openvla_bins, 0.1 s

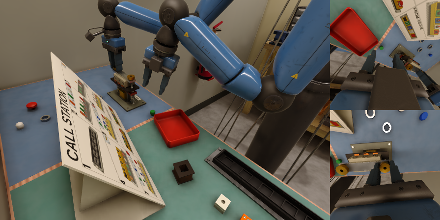R -210 -188 743, -5 80 59, -74 -43 52, 29. L -37 -79 574, -27 72 65, -88 -45 13, 50. Base. Camera 440, 5 -80 -60

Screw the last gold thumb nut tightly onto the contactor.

128 128 128 128 128 128 1 128 128 128 138 101 104 137 128 128 128
